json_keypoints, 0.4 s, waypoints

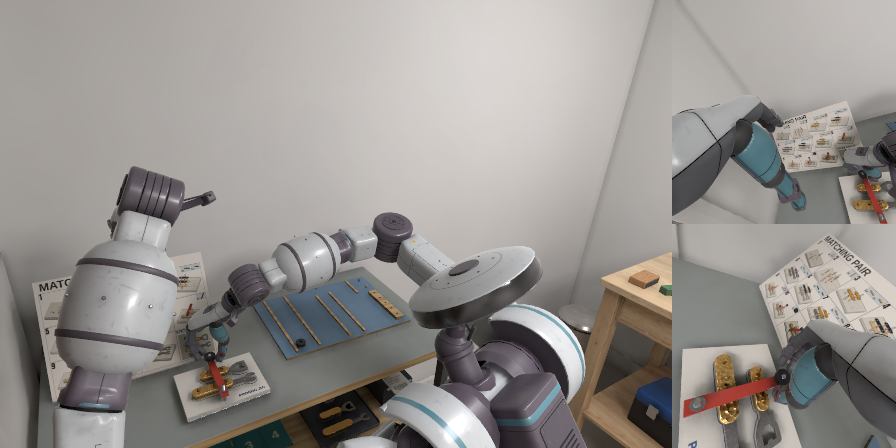R 746 236 72, 1 -1 -100, 84 55 0, 36, tips 21 30 153, 33 86 154, 9 86 154. L 660 396 449, 24 -8 -97, -97 -4 -24, 119, tips 22 14 152, 30 -130 154, 6 -130 154. Base. Camera -164 690 884, 64 -65 -40, -70 -71 3
{"right": {"points": [744.1, 237.6, 191.6, 722.4, 220.6, 71.6, 768.9, 251.0, 71.7], "thumb": [21.2, 30.0, 153.1], "index": [33.3, 86.1, 154.4], "middle": [9.0, 85.7, 154.5]}, "left": {"points": [630.8, 406.2, 565.0, 592.4, 393.8, 432.3, 727.2, 398.9, 465.6], "thumb": [21.5, 13.7, 151.9], "index": [29.9, -129.6, 153.6], "middle": [5.8, -130.1, 154.5]}, "base": [0.0, 0.0, 0.000]}

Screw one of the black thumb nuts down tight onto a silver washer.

{"right": {"points": [744.7, 237.0, 193.2, 734.5, 211.3, 73.2, 756.9, 262.0, 73.2], "thumb": [21.1, 30.2, 153.1], "index": [33.4, 86.4, 154.5], "middle": [9.0, 86.0, 154.5]}, "left": {"points": [630.2, 406.8, 565.3, 591.8, 394.5, 432.6, 726.6, 399.6, 465.9]}, "base": [-0.2, -0.1, 0.000]}
